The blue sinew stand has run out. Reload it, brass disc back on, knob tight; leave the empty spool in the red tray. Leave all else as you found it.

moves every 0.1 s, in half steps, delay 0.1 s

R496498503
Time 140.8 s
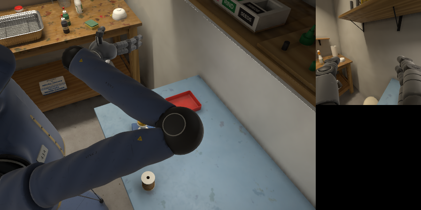C548 R459653484540507591591505459152t500408677i515590678m485590678e512626340

B495500500
B483500500
B469500500
B456500501
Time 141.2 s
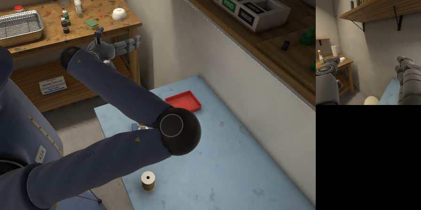C548 R453653483540508591591505459152t500408677i515590678m485590678e504626339

B447500501
B445500500
B449500500
B457500500
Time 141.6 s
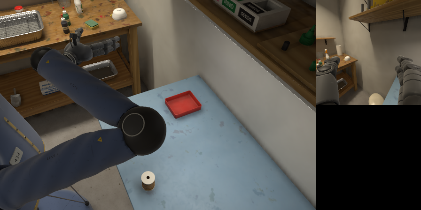C548 R429652480540507591591505460152t500408677i515590678m485590678e482625335

R504500493 B470500500
hold
hold
hold
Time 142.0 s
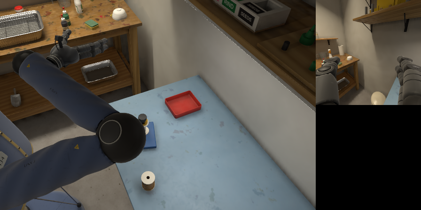C548 R423653477540507591591505459152t500408677i515590678m485590678e475625334

hold
hold
R509506487503502517500t500508500i500492500m500492500
R530516472506504537500t500512500i500488500m500488500
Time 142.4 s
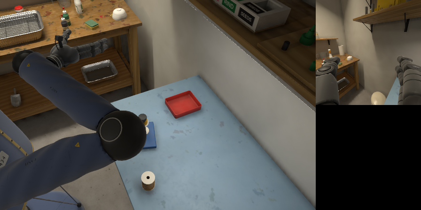C548 R424653476540508591591510459152t500410677i515588679m485588679e475625333

R543520459511508559500t500511500i500489500m500489500
R543522454513514576500t500509499i500490499m500490499
R539522459517518582500t500507500i500489500m500489500
R536522464517520582500t500506500i500489500m500489500
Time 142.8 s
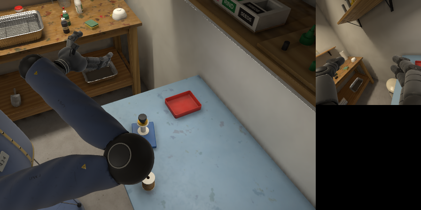C548 R434658467541520589569557455126t500424677i515573678m485573678e480632320

R534522468514524583500t500506500i500489500m500489500e516536441
R533520470514526583500t500507500i500489500m500489500e511530447
R530518472515530581500t500507500i500489500m500489500e503508445
R529520474514534579500t500508500i500489500m500489500e494482441
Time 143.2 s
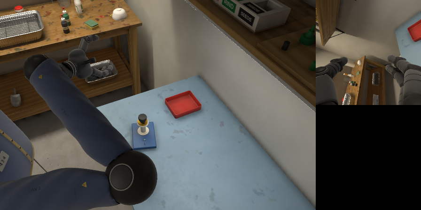C548 R442663460540536584513589456105t500432677i515559678m485559678e480633310

R526518475515536577500t500509500i500488500m500488500e494488450
R525520477515540577500t500509500i500488500m500488500
R528522476513542576500t500509500i500488500m500488500e495494462
R527520478512544573500t500509500i500495500m500495500e490482462
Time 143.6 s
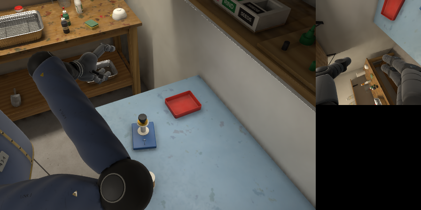C548 R449668454539550577451582472080t500442677i515545678m485545678e478627302

R522518478513548572500t500509500i500495500m500495500e490482466
R524522479513552572500t500511500i500496500m500496500e487478469
R523522480513554567500t500506500i500499500m500499500e493490479
R524522479512556564500t500506499i500493499m500493499e500504487
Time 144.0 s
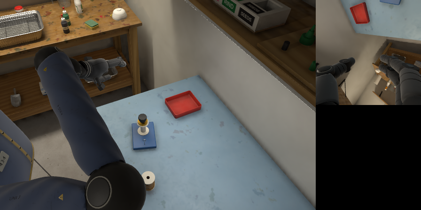C548 R454672449538562569412546506064t500454677i515541678m485541678e474619297

R524526479511560564500i500499500m500499500e492486485
R523526480512562562500t500506499i500496499m500496499e493486487
R521524481511564559500t500514498i500492499m500492499e495492493
R523528480510566556500t500502500i500502500m500502500e492486494
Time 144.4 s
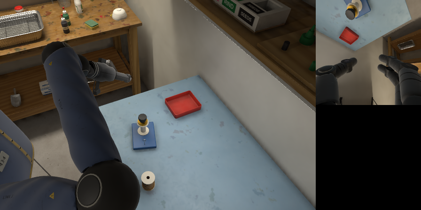C548 R460678444535574558414502550052t500461676i515536678m485536678e472615296

R524530479509568554500t500498501e494490499
R523530480510570552500e491482500
R523534480509574549500e493486505
R523536480508574547500e486476506
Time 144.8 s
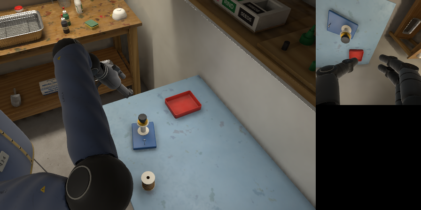C548 R466685438532583546456470585057t500460677i515539678m485539678e468608297

R526542479508576542500e496492512
R527542478505578538500e499494515
R528552476504578536500e500498518
R528554476504574531500e512516517
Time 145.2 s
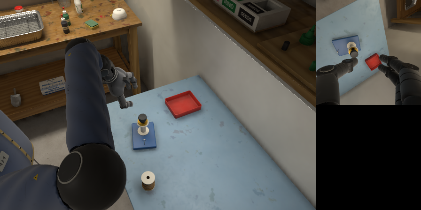C548 R472696433529590532519461590058t500459677i515540678m485540678e466604300

R525552477504560524500e522534513
R520544483501542516500
R509524491501524507500
hold
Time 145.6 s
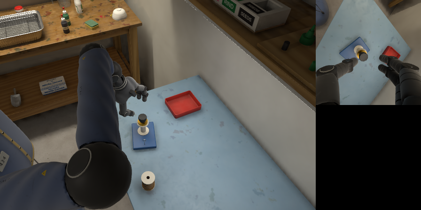C548 R477705429526593525553465577058t500459677i515540678m485540678e469608301

hold
hold
hold
hold
R496500503
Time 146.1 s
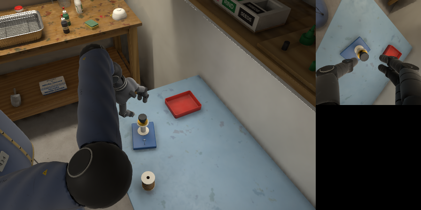C548 R477704429527593525553464577058t500459677i515540678m485540678e469608302

R494500504
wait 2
R496500503
hold
R504502502498504504500t500503500i500498500m500498500e502504505
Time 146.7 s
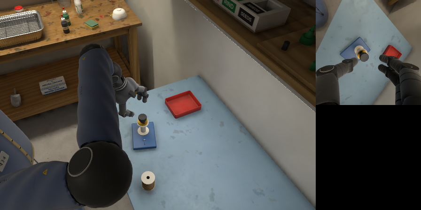C548 R476704429527593525553464577058t500459677i515540678m485540678e469608302

R515506501496510509500t500511498i500492499m500492499e494488513
R521516502491518518500t500503500i500498500m500498500e495490527
R521526504489528526500t500512497i500491498m500491498e510514543
R515534505486536529500t500497501i500500501m500500501e512518557
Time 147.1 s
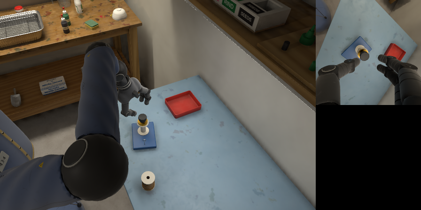C548 R480707429520596518564473573047t500466676i515535678m485535678e467606307

R509538504481538529500i500501501m500501501e502504572
R503542504481534524500e505512570
R500548504487526518500e517532555
R499550502490516511500
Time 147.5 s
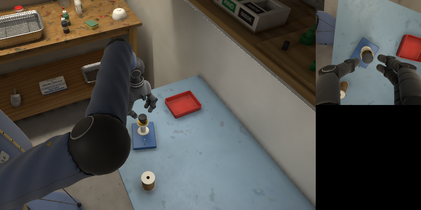C548 R482716429503600503584496555049t500464677i515535678m485535678e468607320

R500540500
R497524501
R495510502501500498500
hold
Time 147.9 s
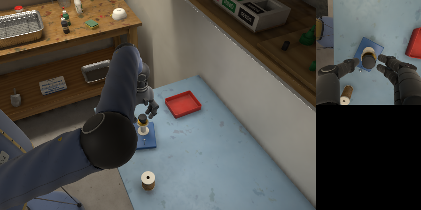C548 R482723429500600500586500551049t500464677i515535678m485535678e470611322

hold
hold
Rt500505500i500495500m500495500
hold
Rt500505500i500495500m500495500
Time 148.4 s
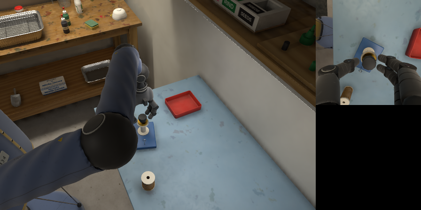C548 R482723429500600500586500551045t500466677i515533678m485533678e470611322

Rt500505500i500495500m500495500
Rt500505500i500495500m500495500
Rt500505500i500495500m500495500
Rt500505500i500495500m500499500
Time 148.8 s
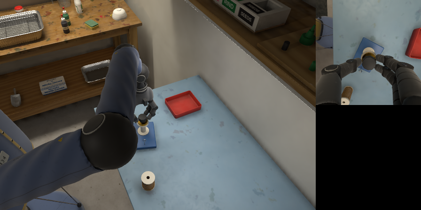C548 R482723429500600500586500551033t500472677i515527678m485528678e470611322

Rt500500499i500494500
Rt500506498i500496498m500495498
Rt500516494i500489496m500486496
R497500501t500520493i500486495m500484495
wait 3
R499500502500494500500t500519493m500485495
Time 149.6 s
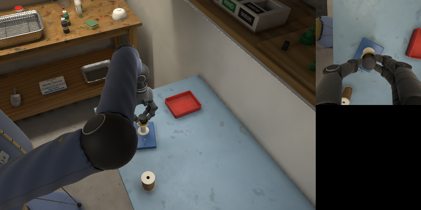C548 R482723429500600500586500551029t500474676i515524678m485526678e470611322

R499502502500480500500
R497502501500464500500t500520492i500485495m500484495
R499502502500446500500t500523491i500484494m500482494e495492511
R499502502500428500500t500524491i500482494m500481494
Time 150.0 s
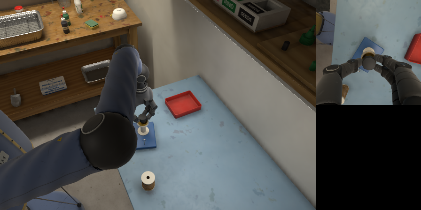C548 R482723429500600500575500566028t500474676i515524678m485526678e469609322

R499500502499414497500t500526489i500481493m500480493
R499500502499402497500e483478516
R499500502500398500500
R501500503500400500500e483478516
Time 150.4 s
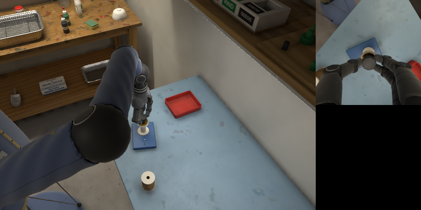C548 R482723428500600500519500598028t500474676i515524678m485525678e465603324

R500500504500398500500
R500500504501398498500e480476521
R500500504501398498500
R499500506501398498500
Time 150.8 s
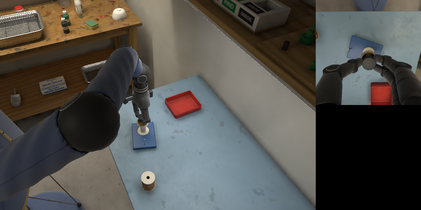C548 R482723428500600500447500585028t500474676i515524677m485525677e459596326

R499498506501398498500e478478527
R498498508501400498500
R498498508501398498500e476476530
R496498507501396498500e476478530
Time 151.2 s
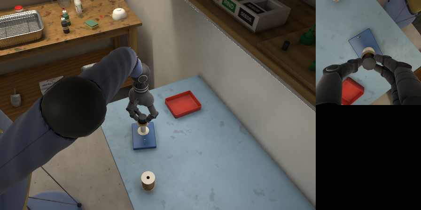C548 R483723428500600500403500526028t500474676i515524677m485525677e453588330

R496498509501394498500e473478531
R496498509501392498500e472480533
R494498508501394498500e472480533
R494498508501394498500e474482534
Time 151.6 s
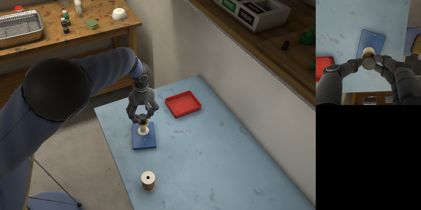C548 R483723429500600500413500450028t500474676i515524677m485525677e445581335

R494498508501394498500e473484536
R492498507501392498500e470484537
R493496505501394498500e470486537
R493496505500394500500e472488538
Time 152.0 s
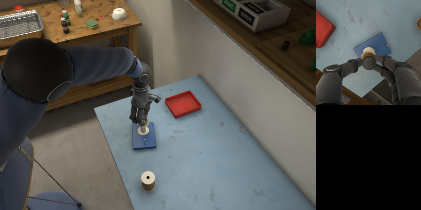C548 R483723429500600500475500403028t500474676i515524677m485525677e436575341

R493496505500394500500e472490538
R493496505501394498500e471490539
R492496503503394499500e471490539
R494496504502392501500
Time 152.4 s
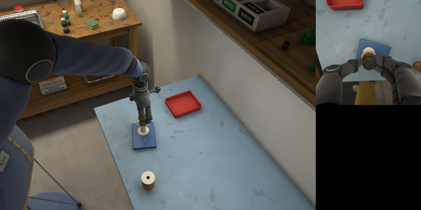C548 R482723429500600499550499413028t500475676i515524678m485526678e426570349

R495496502500390500500
R495496502501394498500
R495496502501400498500e493506523
R496496503500428500500
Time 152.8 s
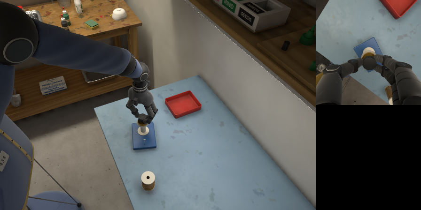C548 R482723429500600500597499475028t500475676i515524678m485526678e419567355

R496496503502466501500
hold
hold
Rt500517494i500486496m500485496e526516502
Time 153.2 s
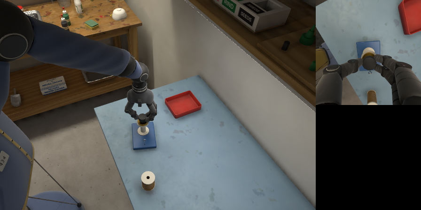C548 R482723429500600500600500499028t500475676i515524678m485526678e418567355

Rt500505499i500496499m500496499e531518496
Rt500499500i500501500m500501500e534520495
Rt500498500i500502500m500502500
R498498504t500497500i500503500m500503500
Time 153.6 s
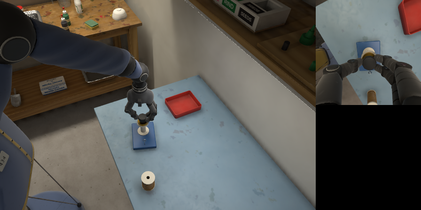C548 R482723429500600500600500499032t500473677i515526678m485528678e420567353

Rt500496500i500505500m500504500
Rt500495500i500505500m500505500
Rt500496500m500503500
Rm500501500
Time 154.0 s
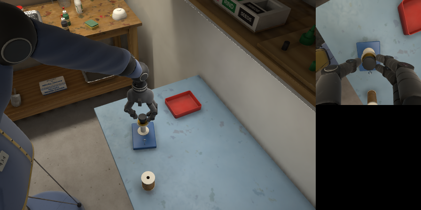C548 R482723429500600501600500498041t500468677i515531678m485532678e420568353

Ri500501500
Rt500499500
Re526518502
R497502501498510499500e535522493
R497502501499548502500
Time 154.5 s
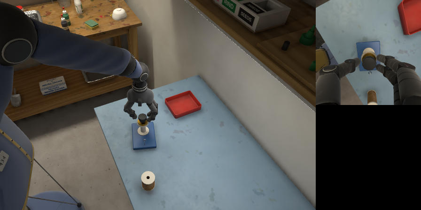C548 R482723429500600501600500497044t500466677i515532678m485533678e422568351

R499500502499588502500
R500498500500606500500e555530474
R497500501500606500500
R496500503500606500500
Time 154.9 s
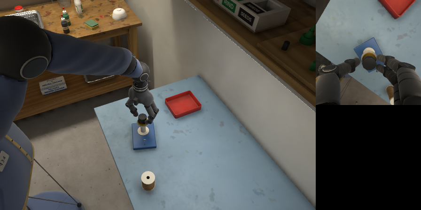C548 R482723429500600500579500439044t500466677i515532678m485533678e432572344

R499502502500606500500e555540480
R499500502500608500500
R499498502500606500500
R497500501499606502500e549542487
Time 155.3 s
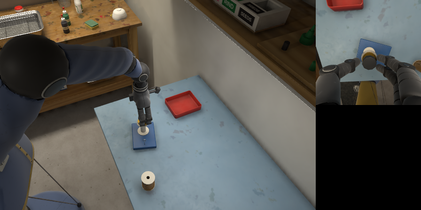C548 R482723430500600501511501401044t500466677i515532678m485533678e441578336

R499502502499606502500
R499502502500606500500
R497500501500606500500e546544489
R497500501499604502500
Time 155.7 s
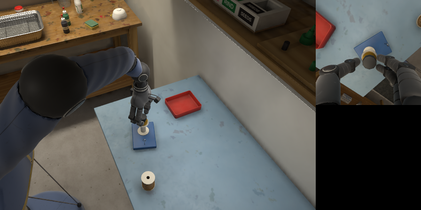C548 R483723429500600501437501422044t500466677i515532678m485533678e449585331

R497500501499602502500
R498500499498600499500e538544495
R498500499498602499500
R496500500499602502500e535542497
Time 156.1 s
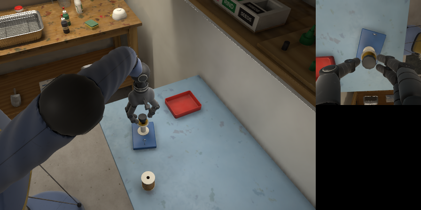C548 R483723429501600500401501487044t500466677i515532678m485533678e456592327

R497502501499602502500
R496500503500600500500
R497500501500602500500e531544496
R496500498500596500500
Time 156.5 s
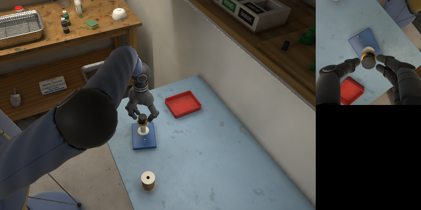C548 R483723429500600500420500559044t500466677i515532678m485533678e462599324

R496500500499588502500e518528504
R495502502499584502500e514522507
R496500503500590500500
R496500503500596500500e524538501
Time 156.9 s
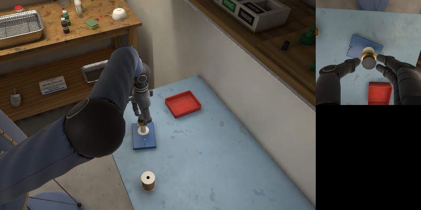C548 R482723429500600500474500597044t500466677i515532678m485533678e465604323

R497502501500598500500
R496500500499598502500
R495500502499596502500e524540501
R496500503500598500500
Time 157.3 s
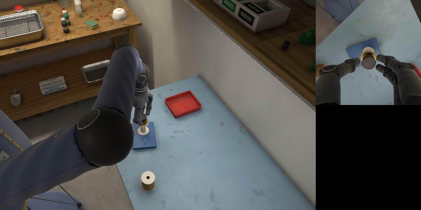C548 R482723429499600500545500589044t500466677i515532678m485533678e469610322

R496500504500594500500e519536503
R495502502500560500500
R497500501500524500500
hold
